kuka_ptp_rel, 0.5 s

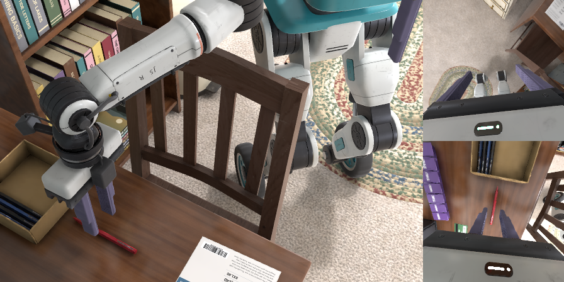R joints 85 23 95 44 92 82 67, 473 -655 61, 4 -3 -100, -72 69 -5, 36. L joints 112 -3 -89 70 111 -97 74, 434 -77 273, 0 0 -100, 0 -100 0, 128. Torso joints 298. Camera 961 -578 802, -62 15 -77, 25 97 -1

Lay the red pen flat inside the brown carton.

R: PTP_REL {A1 -2.68, A2 1.31, A3 1.42, A4 -2.93, A5 0.72, A6 -1.67, A7 1.34}
